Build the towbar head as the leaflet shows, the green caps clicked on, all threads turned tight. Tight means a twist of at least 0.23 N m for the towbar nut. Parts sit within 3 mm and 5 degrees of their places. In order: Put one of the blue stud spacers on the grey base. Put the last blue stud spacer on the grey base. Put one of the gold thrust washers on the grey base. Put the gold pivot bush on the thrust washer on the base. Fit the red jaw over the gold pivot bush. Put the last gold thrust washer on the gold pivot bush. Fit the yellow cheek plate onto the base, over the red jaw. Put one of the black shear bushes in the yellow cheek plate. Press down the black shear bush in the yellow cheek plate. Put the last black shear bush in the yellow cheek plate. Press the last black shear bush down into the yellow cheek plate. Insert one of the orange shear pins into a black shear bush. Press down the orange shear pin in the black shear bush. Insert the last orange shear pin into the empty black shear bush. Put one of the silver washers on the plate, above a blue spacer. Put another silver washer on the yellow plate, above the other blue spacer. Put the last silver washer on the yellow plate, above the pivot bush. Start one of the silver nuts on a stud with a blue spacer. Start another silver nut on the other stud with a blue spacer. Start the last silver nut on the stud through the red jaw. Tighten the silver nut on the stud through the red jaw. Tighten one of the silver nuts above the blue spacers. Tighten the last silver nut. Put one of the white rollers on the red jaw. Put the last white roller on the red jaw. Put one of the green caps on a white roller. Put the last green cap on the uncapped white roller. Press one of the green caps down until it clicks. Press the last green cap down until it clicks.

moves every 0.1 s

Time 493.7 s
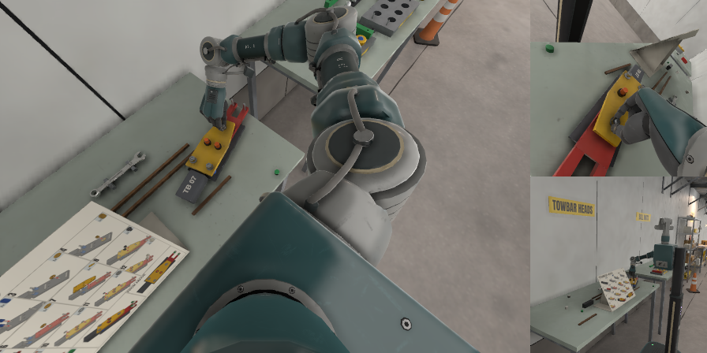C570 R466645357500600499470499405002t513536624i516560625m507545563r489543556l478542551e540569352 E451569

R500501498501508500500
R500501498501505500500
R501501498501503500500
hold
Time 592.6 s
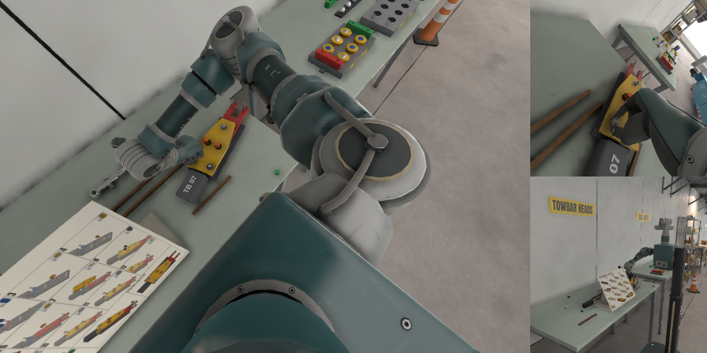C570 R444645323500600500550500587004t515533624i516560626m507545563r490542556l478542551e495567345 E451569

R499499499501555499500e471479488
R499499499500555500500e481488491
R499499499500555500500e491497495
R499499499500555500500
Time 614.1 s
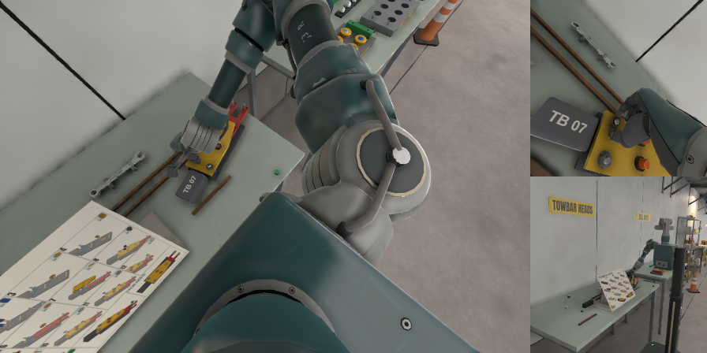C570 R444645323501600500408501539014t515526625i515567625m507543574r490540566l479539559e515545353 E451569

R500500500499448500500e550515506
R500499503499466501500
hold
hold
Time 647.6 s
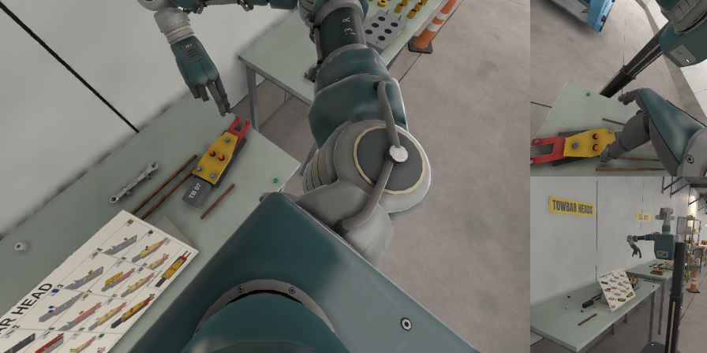C570 R470602349500600500555500416096t515488623i524606624m506606625r490540566l479539560e532546354 E451569

hold
hold
B503503505
B509509513
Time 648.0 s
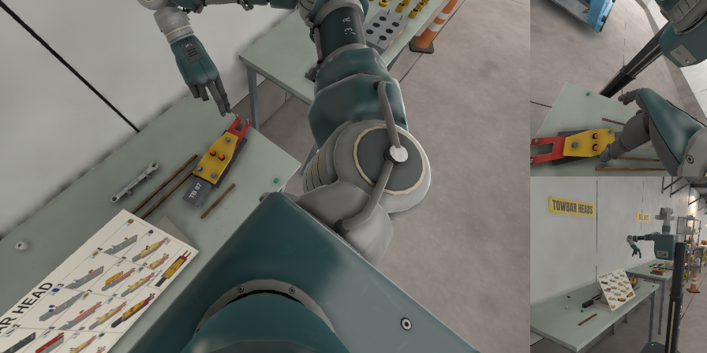C570 R470602349499600500555500416096t515488623i524606624m506606625r490540566l479539560e532546354 E451569

B516517524
B522525535
B528532545
B533539553
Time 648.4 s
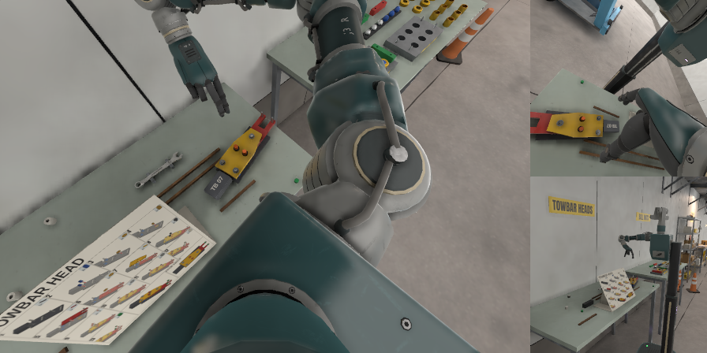C570 R469602348500600500555500416096t515488623i524606624m506606625r490540566l479539560e535546353 E451569

B537544560
B540548565
B542551570
B544553573
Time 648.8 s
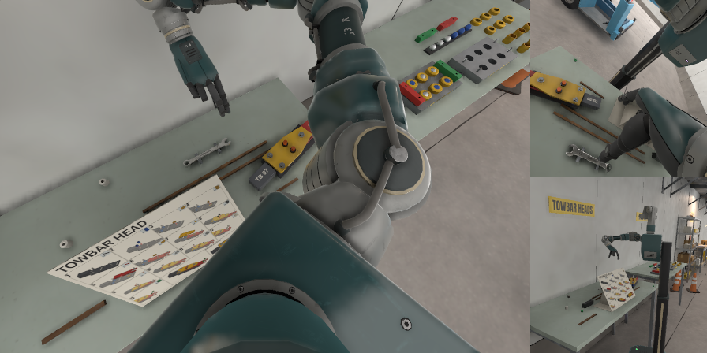C570 R470602348500600500555500416096t515488623i524606624m506606625r490540566l479539560e538546353 E451569

B545555575
B545555575
B544554573
B542551570
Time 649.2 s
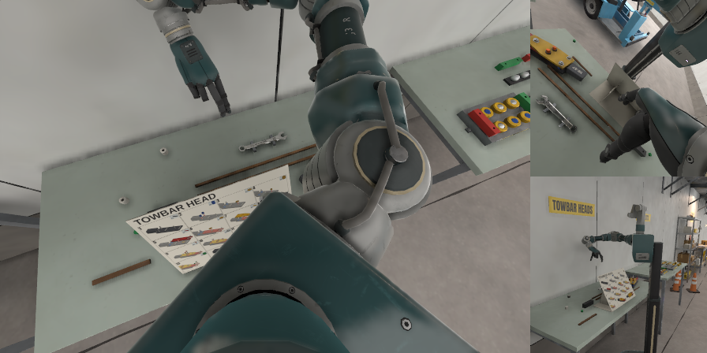C570 R471602348500600500555500416096t515488623i524606624m506606625r490540566l479539560e540546353 E451569

B539547565
B536542559
B532537552
B527531543
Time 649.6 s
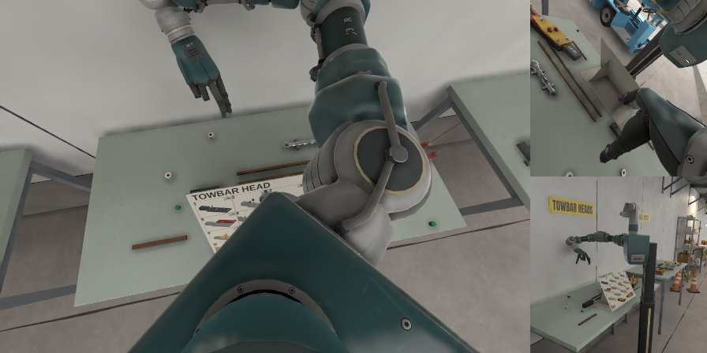C570 R471602349500600500555500417096t515488623i524606624m506606625r490540566l479539560e538546354 E451569

B521524534
B515516523
B508509513
hold
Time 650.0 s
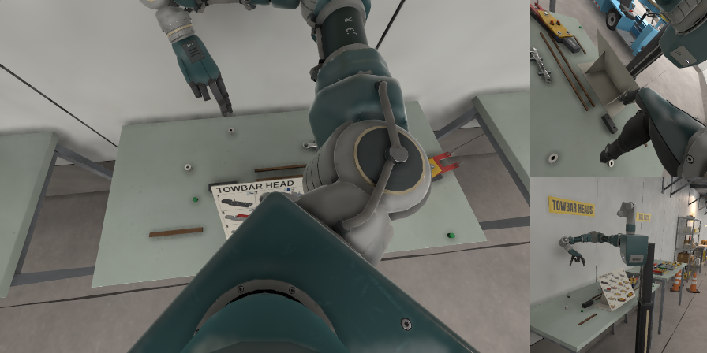C570 R472602349500600500555500416096t515488623i524606624m506606625r490540566l479539560e535546354 E451569

hold
hold
hold
hold
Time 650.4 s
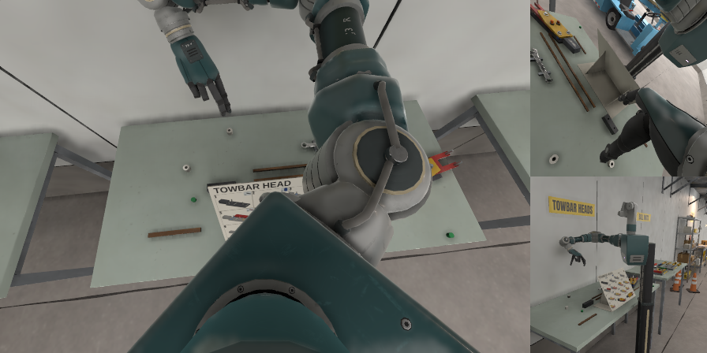C570 R470602349500600500555500416096t515488623i524606624m506606625r490540566l479539560e532546354 E451569

hold
hold
hold
R488509493500504500500t500502501i500498501m500498500
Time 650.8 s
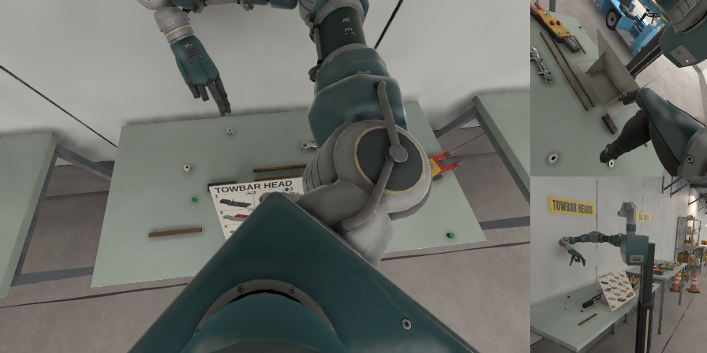C570 R470602349500600500555500416096t515488623i524606624m507606625r490540566l479539560e532546354 E451569

R474520487500508500500t500507501i500492501m500492500
R463529482500511500500t500512501i500489501m500488500
R460533481501513500500t500514501i500488500m500488500
R460536480501514500500i500489500m500488500
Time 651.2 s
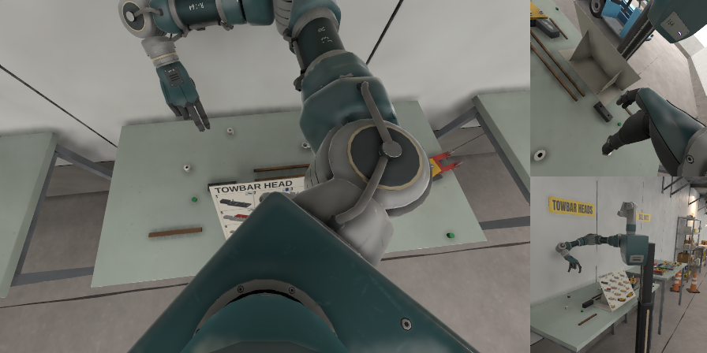C570 R455615342501600500540500408076t515501626i524592625m506593625r490540566l479539560e521551353 E451569

R462538481500514501500i500488500m500488500
R464539482500514501500t500503498i500489500m500488500
R465541483501514501500t500508499i500496500m500495500
R467544483501514501500t500502500m500499500
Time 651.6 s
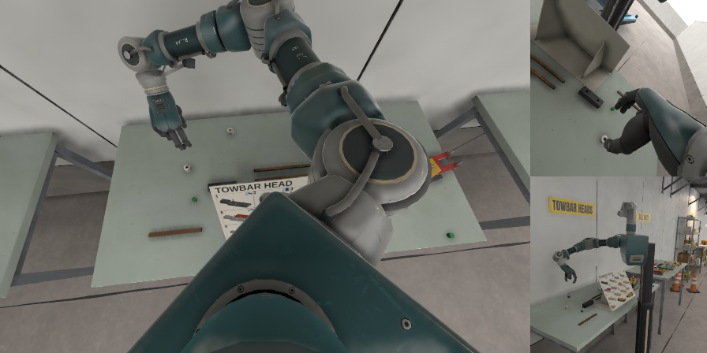C570 R439632335500600500520500402058t515508624i524582625m506582625r490540566l479539560e509560351 E451569

R470546484500514501500t500505500i500497500m500497500l500500499
R474549487500514500500t500502500i500498500m500498500l501500500
R477551489501514500500t500505500i500498500m500498500
R482553490501514501500i500498500m500498500
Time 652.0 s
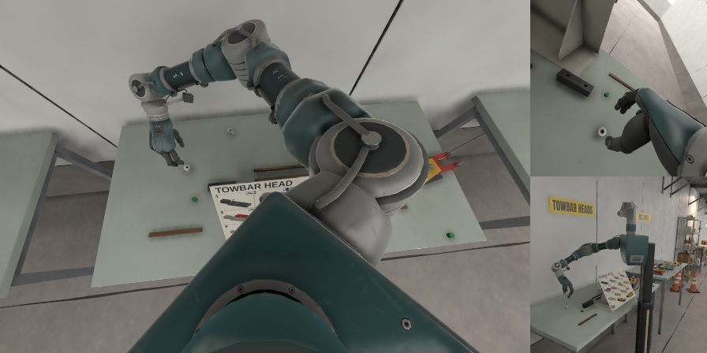C570 R429653330501600500500500400053t515512624i524580626m506580625r490540566l479539559e499572345 E451569

R488552492501514501500t500509499i500495499m500495499r500500499l500500499
R494545496501511501500t500502500i500499500m500499500r500500501l499500500
R498534498501508501500i500502500m500502500
R499518498r500500501l500500501
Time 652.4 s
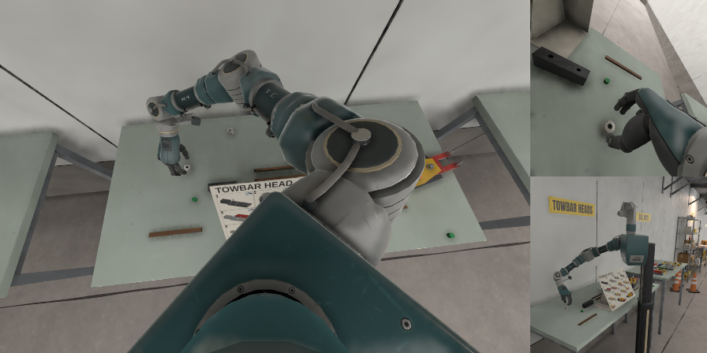C570 R426671329501600500485500401049t515515624i524579625m506579625r490540566l478539559e495583339 E451569

R500506498
Rt500499500
R501499499500500500500
hold
hold
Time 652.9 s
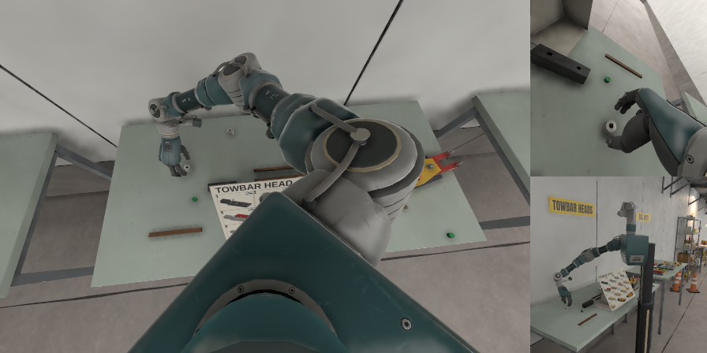C570 R426671329500600500485500401051t515514624i524580625m506580625r490540566l479539560e495584339 E451569

hold
R500506501t500505500i500495500m500495500
R499513503
R499515501t500505500i500495500m500495500
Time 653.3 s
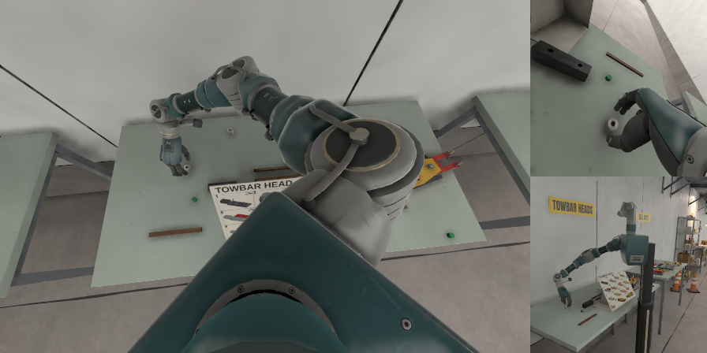C570 R425674330500600500485500401044t515517624i524576625m506576625r490540566l479539560e493586337 E451569

R500513500t500504500i500495500m500495500
R501508499t500504500i500495500m500495500
R501504499t500504500i500495500m500495500
R500501498t500504500i500495500m500495500
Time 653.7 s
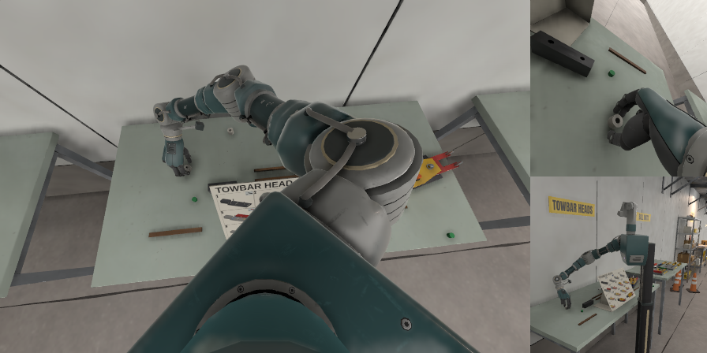C570 R425678331500600500485500401034t515522624i524571625m506571625r490540566l479539560e492589335 E451569

Rt500504500i500495500m500495500
Rt500504500i500495500m500495500
Rt500505500i500495500m500495500
Rt500505500i500495500m500495500
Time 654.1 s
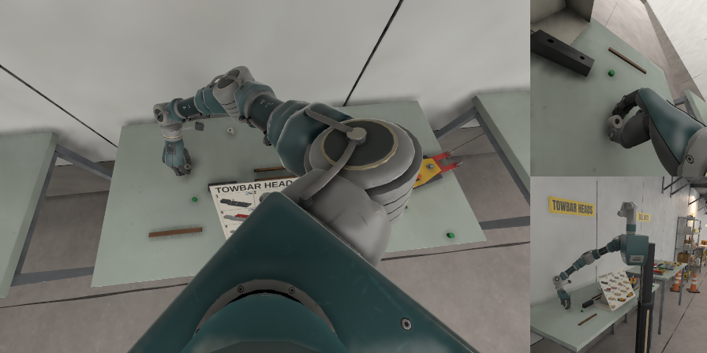C570 R425678331500600500485500401023t515526625i524565625m506565625r490540566l479539560e492589334 E451569

Rt500505500i500495500m500495500
Rt499500500i500497500m500499500
Rt500509498i499497499m500497499r500500499l500500499
Rt501517495i499494498m500494497r500500497l501500497
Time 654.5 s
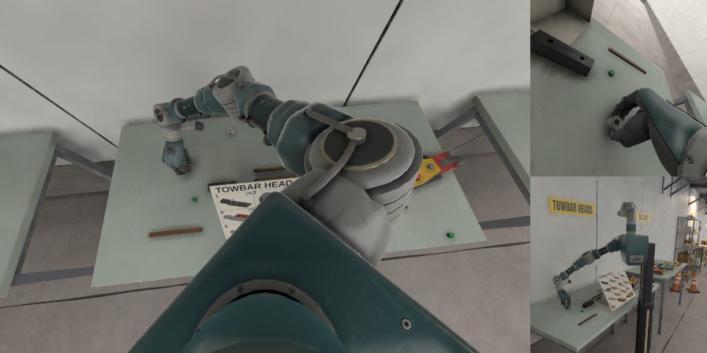C570 R425678331500600500485500401020t515527625i524562626m506563626r490540566l479539560e492589334 E451569

R501498498t503524492i498491496m499490495
R501495498t503521492r500500497
R500483499500499500500t502522493i498489496m499488495r500500497l501500497
R500471499500496500500t502521493i499488496e503482511
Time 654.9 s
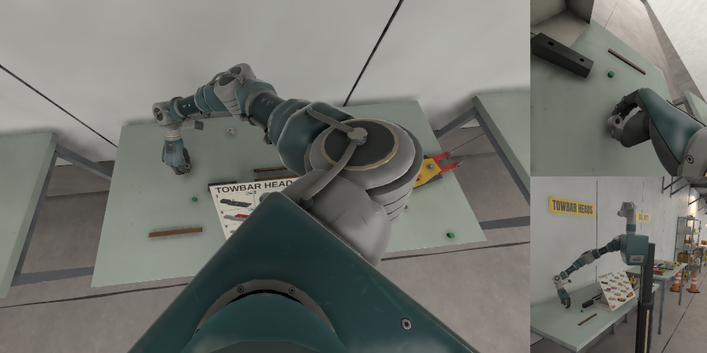C570 R425675330500600500486500401016t515530624i523562625m505562625r490540562l479539556e493587336 E451569

R501466499500490500500m500489496r500500497e499478510
R501467498500484500500r500500497l500500498
R500469498500482500500
R500469498500481500500r499501497l500501498
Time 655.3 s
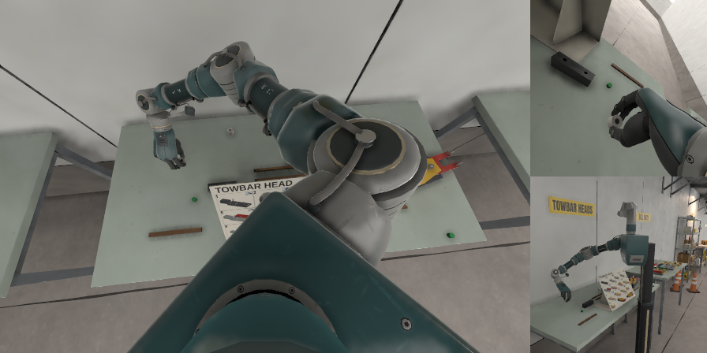C570 R425662330500600500505500400016t515530624i525562625m506561625r491540559l479539553e492578339 E451569

R502469498500481500500
R502469498499481500500
R503469497500481499500r500501499l500501499
R503470497500481499500
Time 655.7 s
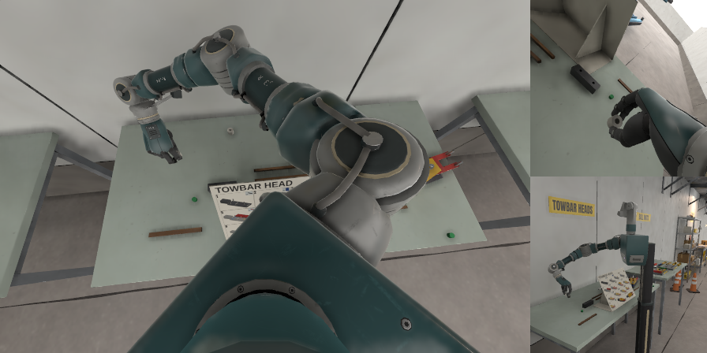C570 R426649330500600500533500405016t515530624i525562625m506561625r490541557l479540552e489571340 E451569

R503470496500481500500
R504470497500482500500r500501499l500501499
R505469496500482500500
R506470496500481499500
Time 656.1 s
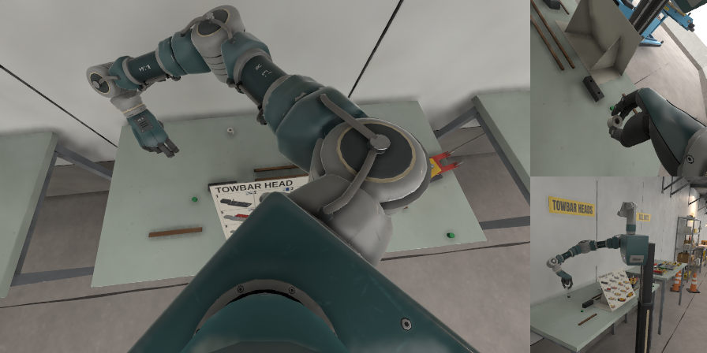C570 R428636329499600500557500418016t515530624i525562625m506561625r490542556l478542551e487564341 E451569

R507470495500481499500
R507471495500482500500
R508471495500482500500
R509471494500481500500
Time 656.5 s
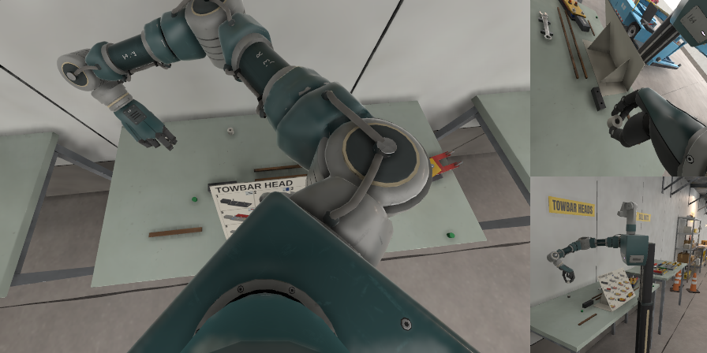C570 R431624328500600500577500436016t515530624i525562625m506561625r490542556l478542551e488556342 E451569

R510472493500481500500
R512473492500481499500
R514474491500482499500
R515474491499482500500e499452496
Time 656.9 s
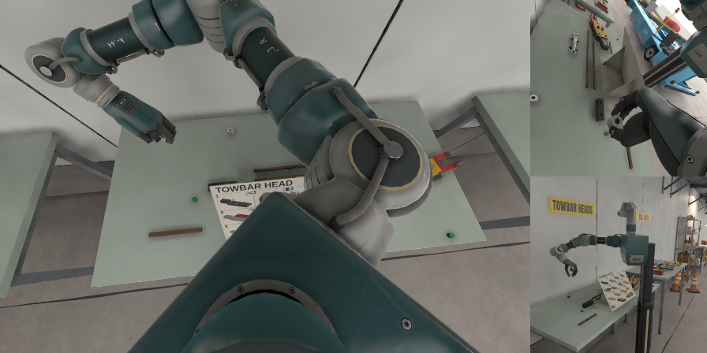C570 R436613325500600500592500460016t515530624i525562625m506561625r490542556l478542551e489549343 E451569

R517476490499481500500e500446494
R518476489500482500500e504462496
R520482488500482499500e508477499
R518484491500484500500e508477498
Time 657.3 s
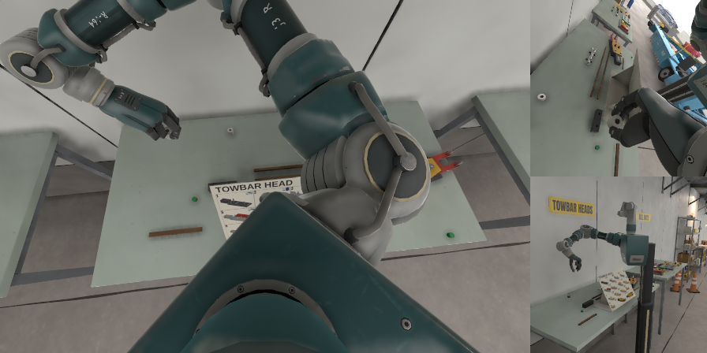C570 R444604322500600500599500486016t515530624i525562625m506561625r490542556l478542551e492531342 E451569

R512491493500490500500e504485498
Ri497488496r499501499e501495499
R500500498500500499500
hold
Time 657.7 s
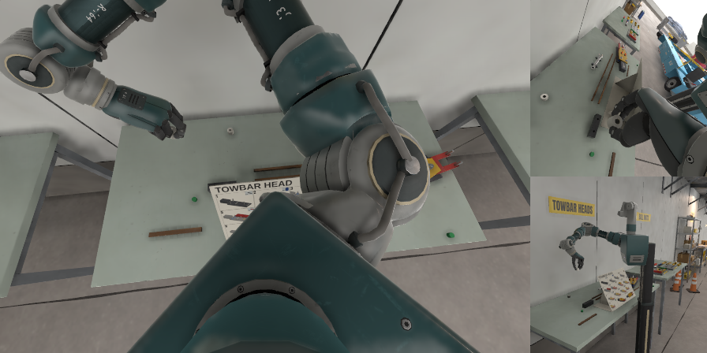C570 R447601320500600500600500495016t515530624i524562625m506561625r490543556l478542551e493527341 E451569

B500499499
B497495493
B492486480
B486476464
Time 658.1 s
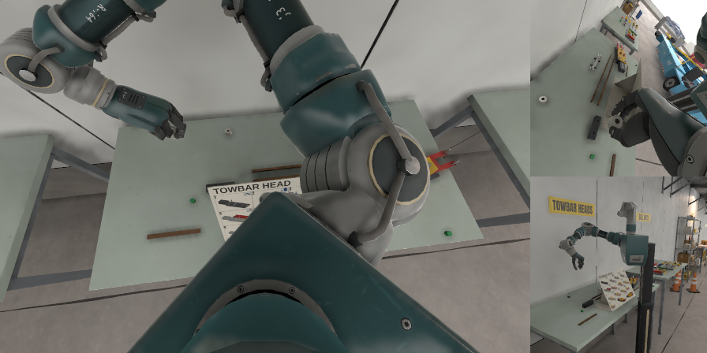C569 R447602320501600500600499495016t515530624i524562625m506561625r489543556l478542551e495527342 E451569

B481466450
B476459439
B473455432
B471453428
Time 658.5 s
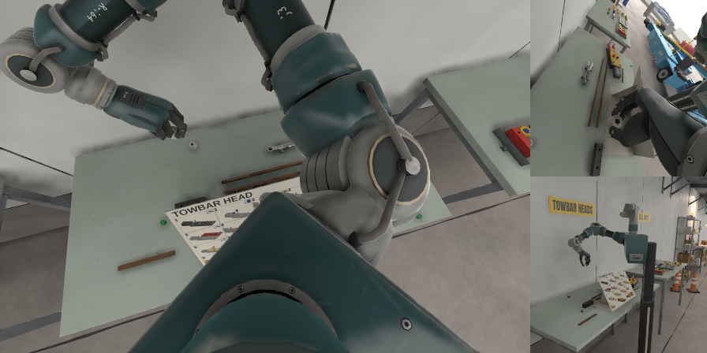C570 R447601320500600500600500495016t515530624i524562625m506561625r489543556l478542551e494527341 E451569

B471452427
B472454430
B474458436
B478464445
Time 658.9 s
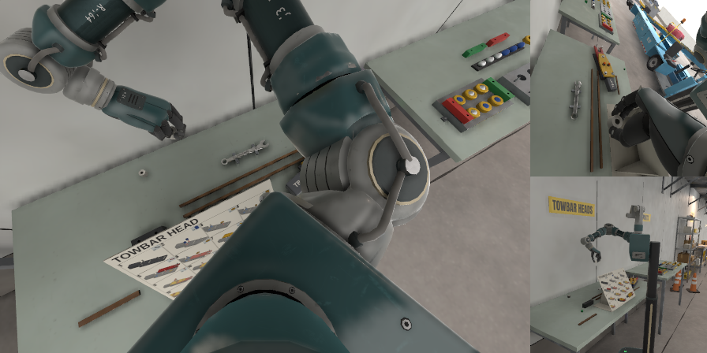C570 R446601320500600500600500495016t515530624i524562625m506561625r489543556l478542551e492527341 E451569

B483472457
B489481471
B495491486
hold
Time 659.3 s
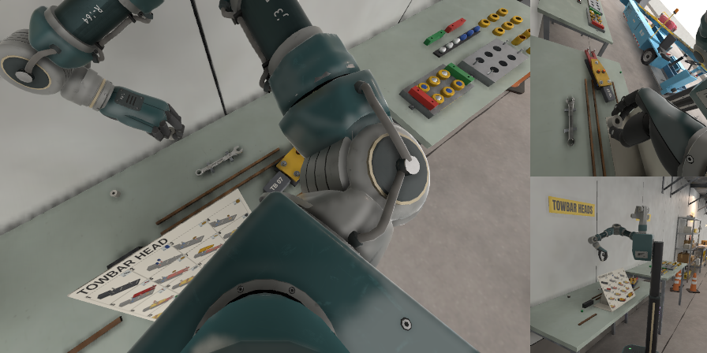C570 R445601319500600500600500495016t515530624i524562625m506561625r489543556l478542551e490527340 E451569

hold
hold
hold
hold
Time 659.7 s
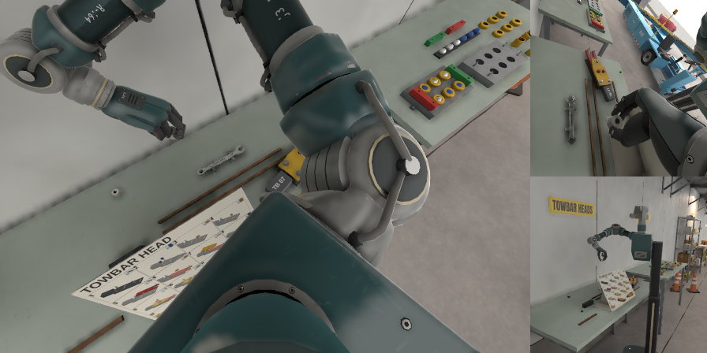C570 R447602320500600500600500495016t515530624i524562625m506561625r489543556l478542551e493527342 E451569

hold
hold
hold
Ri497487495
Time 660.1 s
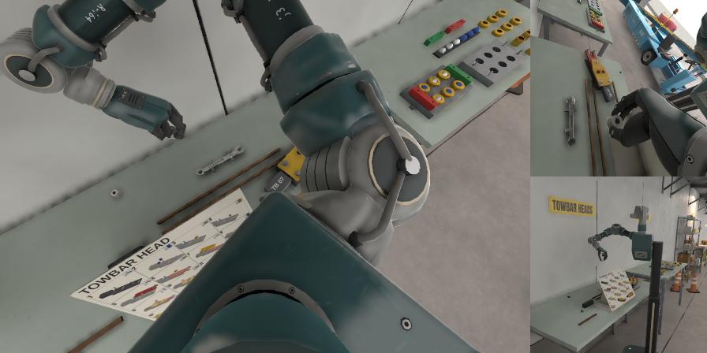C570 R447601320500600500600500495016t515530624i524562625m506561625r489543556l478542551e492527341 E451569

hold
R504501501500499500500
R515505510500494500500
R527510520500489500500
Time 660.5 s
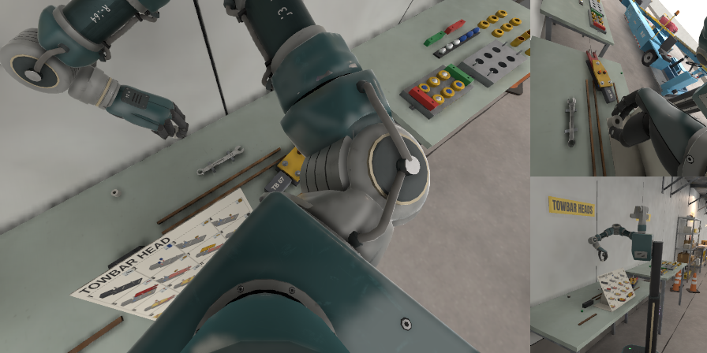C570 R449603322500600500600500498016t515530624i524561625m505561625r489543556l478542551e495528343 E451569

R536514528500486500500
R540516532500484500500
R541517533500483500500e541505514
R541516532500482500500e542503511
